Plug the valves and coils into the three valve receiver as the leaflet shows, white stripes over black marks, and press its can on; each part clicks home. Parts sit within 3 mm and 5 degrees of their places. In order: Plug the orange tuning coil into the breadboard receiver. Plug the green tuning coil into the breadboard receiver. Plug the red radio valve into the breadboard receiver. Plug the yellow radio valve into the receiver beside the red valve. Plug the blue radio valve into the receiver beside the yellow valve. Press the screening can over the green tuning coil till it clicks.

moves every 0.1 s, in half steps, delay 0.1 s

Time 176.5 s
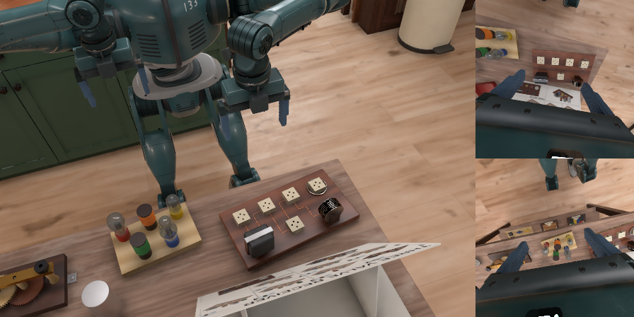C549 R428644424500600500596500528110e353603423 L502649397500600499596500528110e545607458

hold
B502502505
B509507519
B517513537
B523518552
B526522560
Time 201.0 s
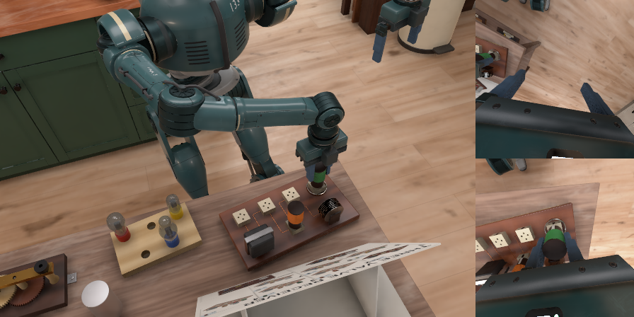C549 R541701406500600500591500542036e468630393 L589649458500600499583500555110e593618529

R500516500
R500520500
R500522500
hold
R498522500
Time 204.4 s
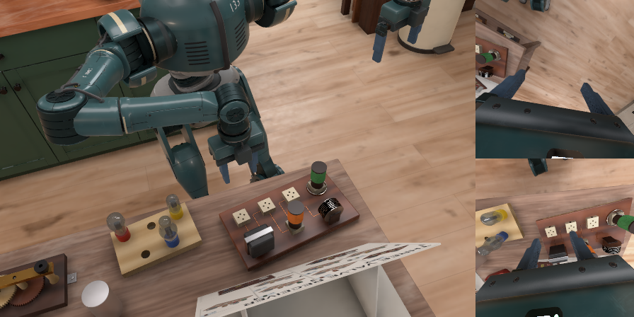C549 R490681393500600500591499542057e418619381 L589649458500600499583500555110e593619529

R394500472e390510524
R394502474e391516532
R394502474
R394500474
R394500474
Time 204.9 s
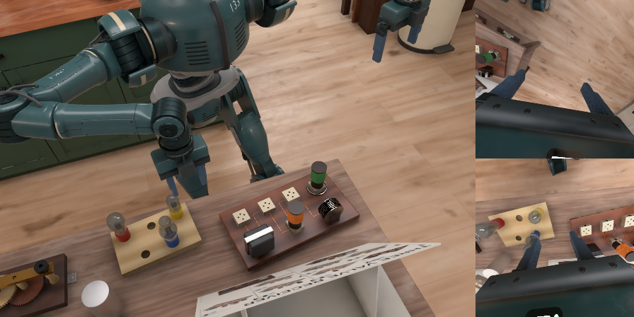C549 R461681386501600500591499542057e388623388 L589649458500600499583500555110e593619529

R394500474500502502500
R394500472
R396502473
R400502475
R413506480
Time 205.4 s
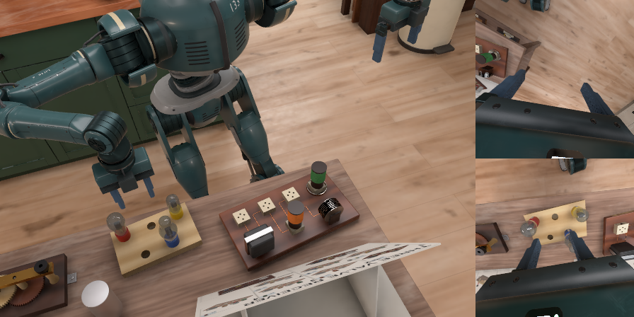C549 R430682378501600500591499541057e361636409 L589649458500600499583500555110e593619529

R429510483
R457516489
R478518492
R492512497500500502500
hold
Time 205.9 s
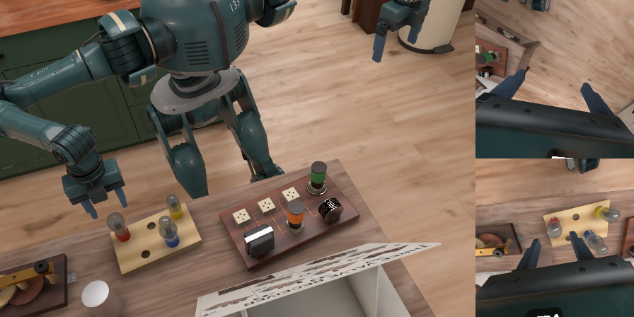C549 R419685375500600500591500541057e357640416 L589649458500600499583500555110e593619529

hold
hold
hold
R500520498
R498538498
R498548500
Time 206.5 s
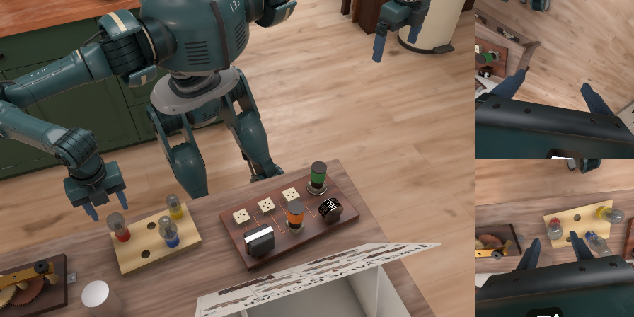C549 R419688375500600500591500541057e357640416 L589649458500600499583500555110e593619529

R500554500
R500554500
R500552500
R500542500
R500528500
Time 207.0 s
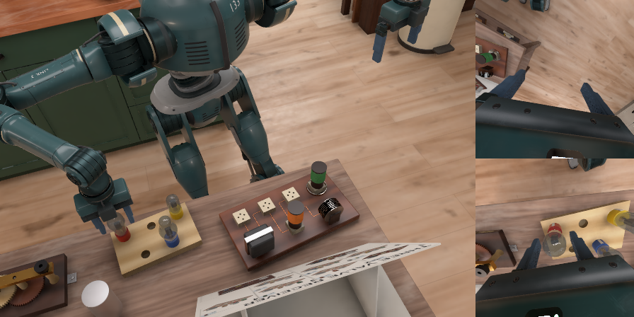C549 R419703375500600500591500541057e357640416 L589649458500600499583500555110e593619529

R500514500
hold
hold
R500498500500500500460
R500500500500500500460
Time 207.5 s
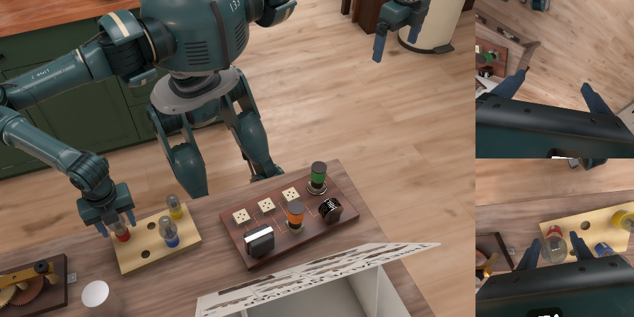C549 R419705375500600500591500541057e357640416 L589649458500600499583500555110e593619529

R500500500500500500460
R498500500500500500460
R500500500500500500490
R500500500500500500490
R500500500500500500490
hold
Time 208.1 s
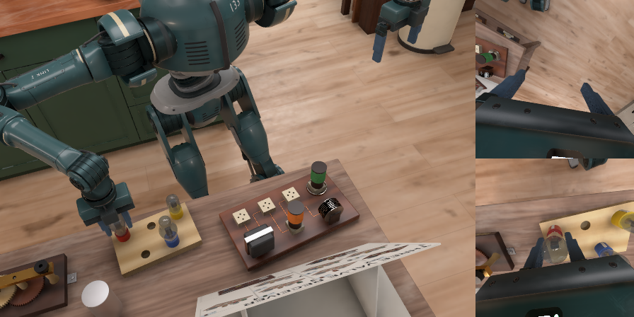C549 R419705375500600500591500541039e357640416 L589649458500600499583500555110e593619529

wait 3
R500484500
R500468500e500508506
R504458500
R508448503
R526434506
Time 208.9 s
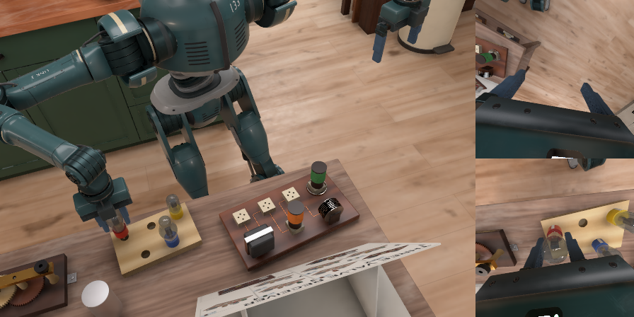C549 R419699375500600500591500541039e356641417 L589649458500600499583500555110e593619529

R545424509
R567432513
R583446516
R595460521e557454436
R599470523e567448437
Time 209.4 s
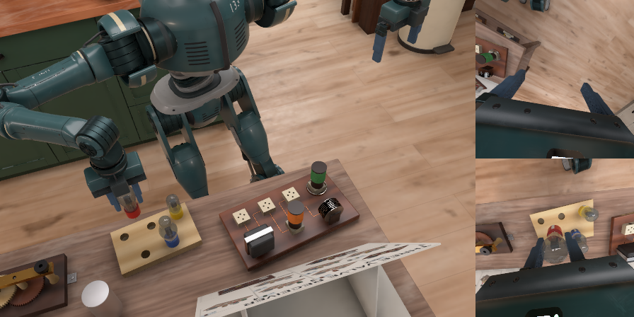C549 R436681378499600500591501541039e367632403 L589649458501600500583500555110e593619529

R601480521
R603488521500500498500
R603492521
R603494523
R605498523500498498500e599468463
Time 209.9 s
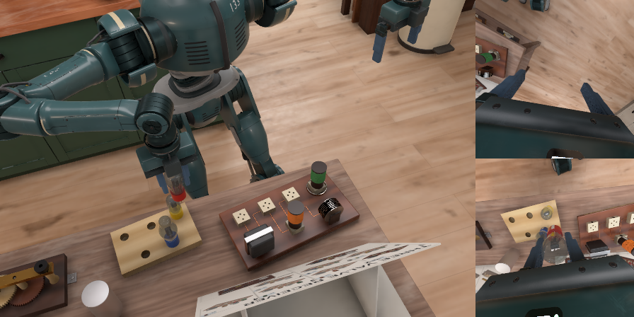C549 R461676384499600500591501541039e386622390 L589649458501600500583500555110e593619529

R605500523e600468471
R605502521
R603504521
R603508521
R603512523
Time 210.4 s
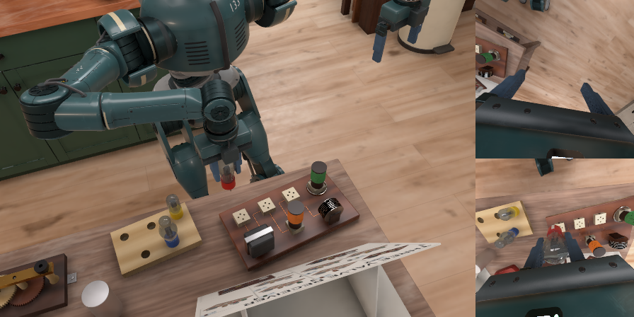C549 R489676391499600500591501542039e415616382 L589649458501600499583500555110e593619529

R601516523
R597522521e597504511
R591534518
R579544516
R551552510
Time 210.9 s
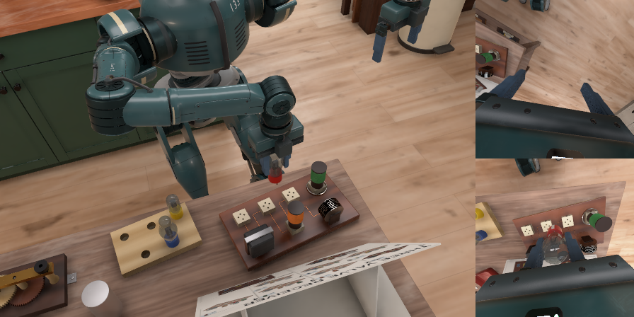C549 R516682398499600501591501542039e443617384 L589649458501600499583500555110e593619529

R526552504
R508540499
R502526498
R500514498
hold
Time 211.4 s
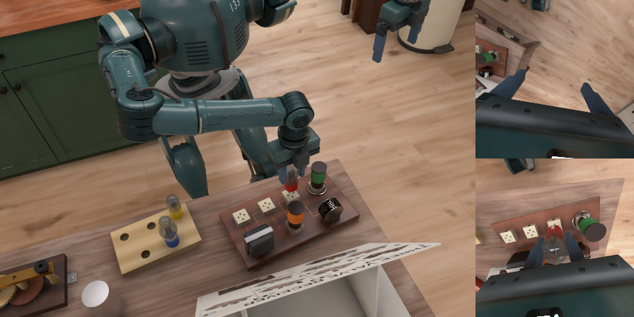C549 R523693399500600500591500542039e451624385 L589649458500600499583500555110e593619529

hold
hold
hold
R500504500
R500510502
R500512502
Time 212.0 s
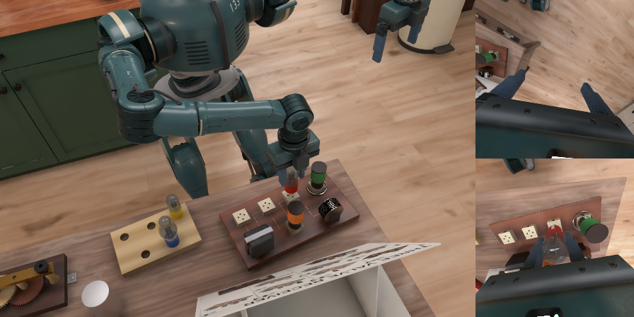C549 R523695399500600500591500542039e451624385 L589649458500600499583500555110e593619529

R500512500
R500512500
R500512500
R500512500
R500512500
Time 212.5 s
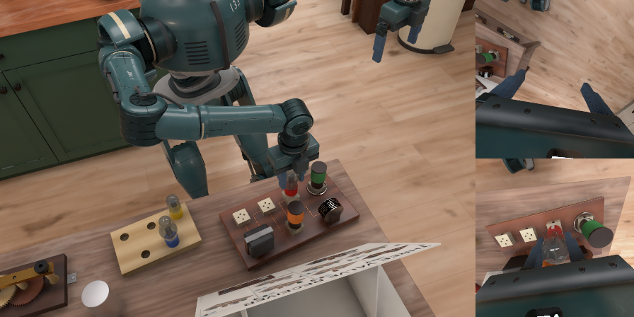C549 R524698399500600501591500542039e451626385 L589649458500600499583500555110e593619529

hold
hold
R500508500
hold
hold
R500512500
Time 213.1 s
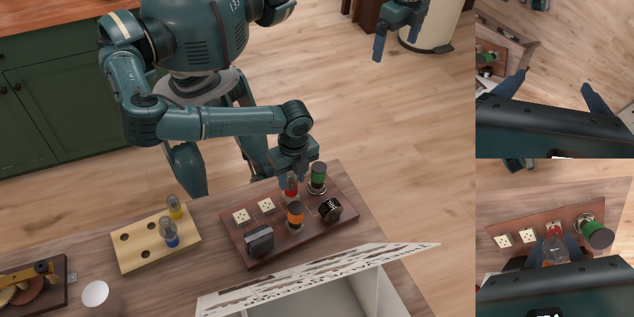C549 R524699399500600500591500542039e452627385 L589649458500600499583500555110e593619529

R500516500
R500522500
R498524500
R498526500
R500524500
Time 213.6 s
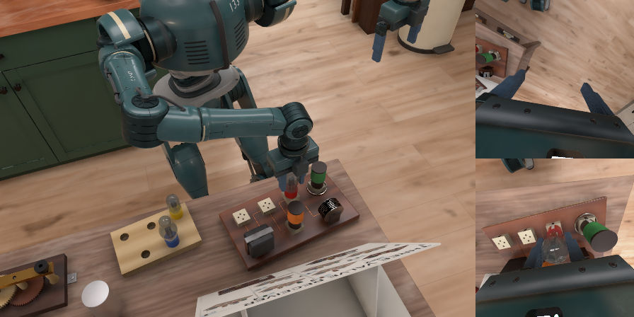C549 R524701399500600500591500542039e452628385 L589649458501600499583500555110e593619529

R500522500
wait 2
R498512500
R498504500
R500498500
R500494500
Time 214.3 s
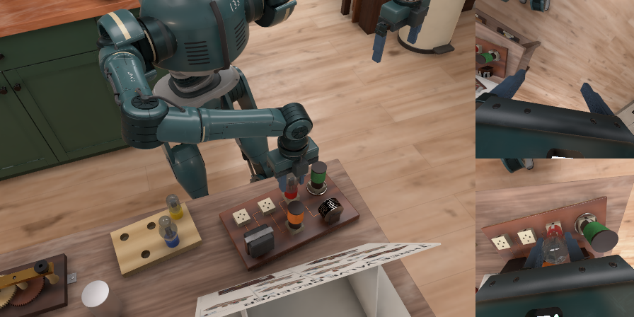C549 R524701399500600500591500542039e451628385 L589649458500600499583500555110e593619529

hold
hold
R500496500
R500498500500500500514
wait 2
R498502500
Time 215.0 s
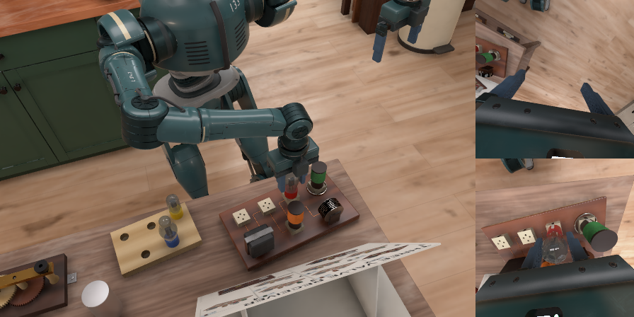C549 R524700399500600500591500542050e451628385 L589649458500600499583500555110e593618529

R498500500
R500484500
R500462500
R498436500e492460503
R488422499500500500496
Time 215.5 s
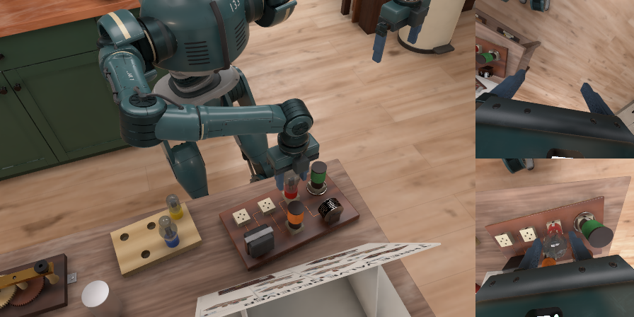C549 R523696399500600500591500542053e451626385 L589649458500600499583500555110e593619529

R460432495
R428456491
R411476488
R403492487
R401500487
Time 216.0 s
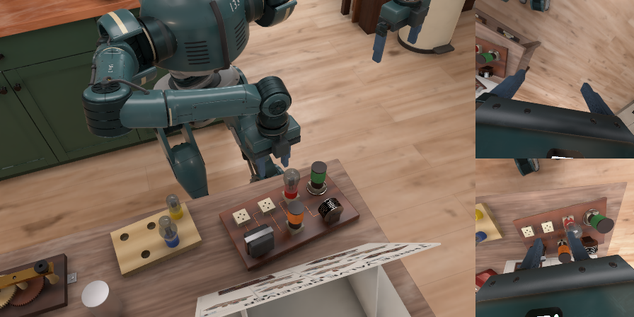C549 R510681397500600500591500542049e436617382 L589649458500600499583500555110e593618529

R399502485e400502499
R397502487e397502507
R399502487e397508513
R399502487
R399502487
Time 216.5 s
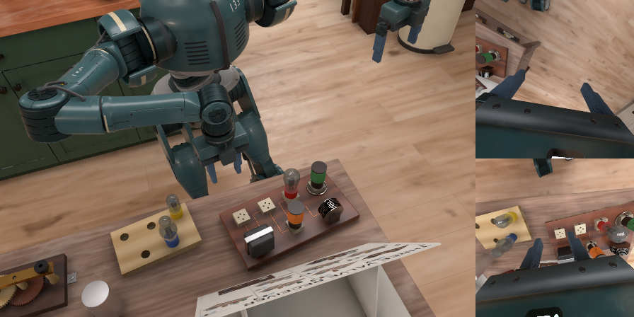C549 R479682393501600500591499542049e401619384 L589649458500600499583500555110e593618529

R403502487
R409504488
R423508489
R436512492500502502500
R458516495
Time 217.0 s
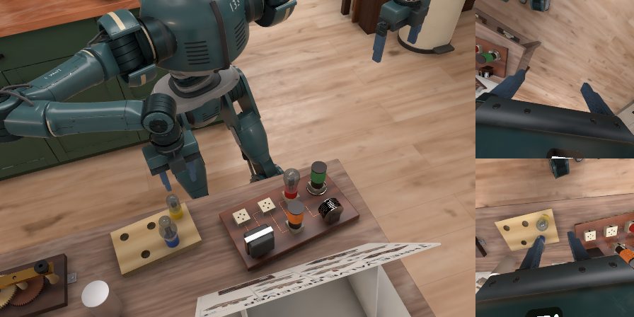C549 R457682390501600500591499542049e381626392 L589649458500600499583500555110e593619529

R478516498
R492510499
hold
hold
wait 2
R500520500
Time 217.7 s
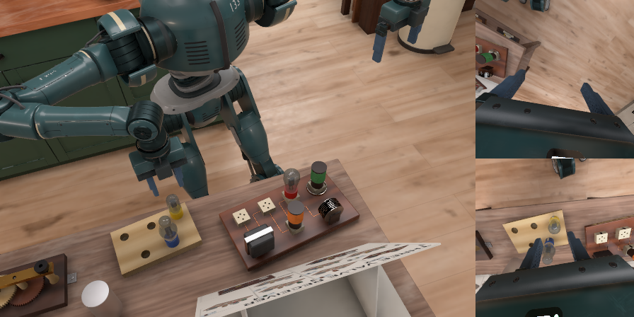C549 R451685389500600500591500541049e375629395 L589649458500600499583500555110e593619529

R498540502
R498552502
R498556502498500500500e506508496
R498558502e504506496
R500554502
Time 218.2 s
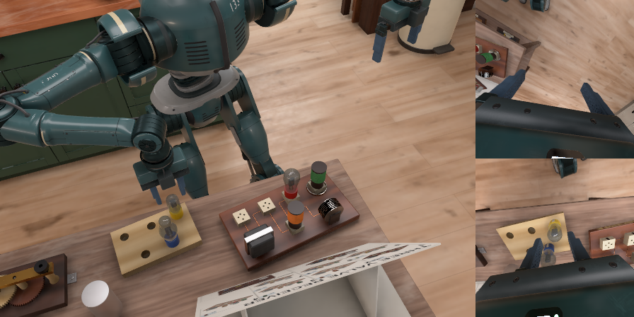C549 R451696389500600500591500541049e376631395 L589649458500600499583500555110e593618529

R500542500
R500530498
R500516500
hold
hold
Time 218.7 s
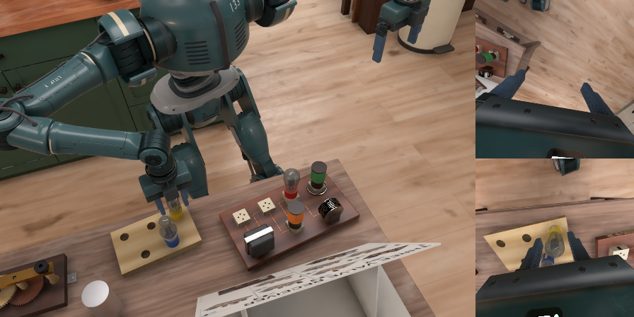C549 R451706389500600499591500541049e377633394 L589649458500600499583500555110e593618529

R500498500500500500460
R500500500500500500460
R500500500500500500460
R500500500500500500460
hold
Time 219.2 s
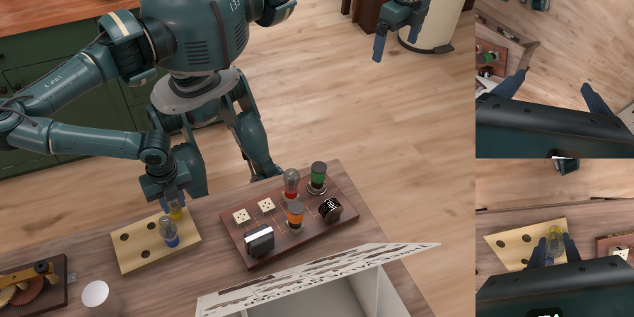C549 R451706389500600499591500541031e377633394 L589649458500600499583500555110e593618529

hold
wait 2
R500484500
R502468500
R514458501
R532456500
